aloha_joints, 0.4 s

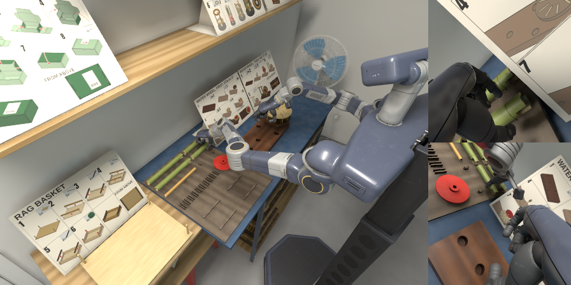R joints 32 74 -70 93 67 -73 10, 532 -47 206, 0 0 -100, 71 70 0, 26, tips 16 19 107, 16 76 107, 7 43 74, -10 40 66, -21 39 59. L joints 12 73 -93 36 39 -52 58, 740 202 41, 6 19 -98, -96 -25 -11, 28, tips 15 -17 125, 15 -77 126, 6 -44 74, -10 -40 66, -21 -39 59. Torso joints 628. Base. Camera -116 760 990, 59 -44 -67, -61 -79 -2
[0.211, 1.278, -1.621, 0.627, 0.679, -0.915, 1.005, 0.29, 0.015, -0.017, 0.125, 0.015, -0.077, 0.126, 0.006, -0.044, 0.074, -0.010, -0.040, 0.066, -0.021, -0.039, 0.059, 0.561, 1.287, -1.226, 1.623, 1.168, -1.277, 0.179, 0.27, 0.016, 0.019, 0.107, 0.016, 0.076, 0.107, 0.007, 0.043, 0.074, -0.010, 0.040, 0.066, -0.021, 0.039, 0.059, 0.628, 0.000, 0.000, 0.000]

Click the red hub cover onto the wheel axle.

[0.198, 1.256, -1.621, 0.598, 0.664, -0.891, 1.014, 0.29, 0.015, -0.017, 0.125, 0.015, -0.077, 0.126, 0.006, -0.044, 0.074, -0.010, -0.040, 0.065, -0.021, -0.039, 0.059, 0.561, 1.287, -1.226, 1.624, 1.168, -1.277, 0.180, 0.27, 0.016, 0.019, 0.107, 0.016, 0.076, 0.108, 0.007, 0.043, 0.074, -0.010, 0.040, 0.066, -0.021, 0.039, 0.059, 0.628, 0.000, 0.000, 0.000]
